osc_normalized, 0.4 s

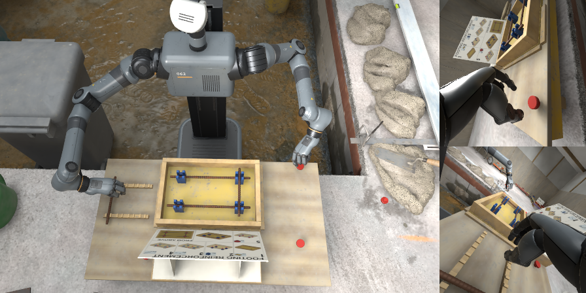R 524 -334 308, 0 26 -96, 0 96 26, 23, tips 17 27 123, 25 67 124, 6 67 124, -13 40 67. L 350 457 251, 35 20 -91, -65 75 -8, 30, tips 17 -15 123, 26 -78 125, 6 -44 75, -13 -40 67. Base. Camera 966 120 1609, -45 -2 -89, -3 100 -1

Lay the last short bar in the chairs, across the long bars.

[0.021, -0.350, -0.256, 0.000, 0.000, 0.000, 0.51, 0.000, 0.000, 0.000, 0.000, 0.000, 0.000, 0.000, 0.000, 0.000, 0.000, 0.000, 0.000, 0.000, 0.000, 0.000, 0.000, 0.000, 0.000, 0.38, 0.000, 0.000, 0.000, 0.000, 0.000, 0.000, 0.000, 0.000, 0.000, 0.000, 0.000, 0.000, 0.000, 0.000, 0.000]
